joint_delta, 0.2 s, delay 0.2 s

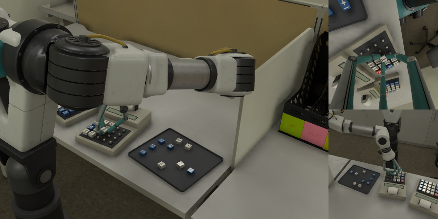R joints 76 23 -107 124 62 -62 -21, 367 120 57, -4 30 -95, -60 75 26, 20, tips 0 -16 199, 14 8 199, -15 8 199. Torso joints 378. Camera -344 -670 821, 67 50 -55, 61 -79 1

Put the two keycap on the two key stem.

R493504496503480508498485t500503499i497499499m503497499
